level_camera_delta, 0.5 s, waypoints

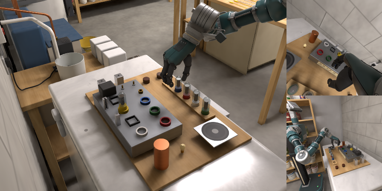R 94 503 759, -3 100 0, -87 -2 -49, 41, tips 16 19 124, 23 75 126, 7 74 125, -10 40 65, -22 39 59. Base. Camera 652, -3 60 80, 100 4 0

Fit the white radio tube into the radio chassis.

R576537521498499498501t500500500i500500500m500500500r500500500l500500500 B500500500
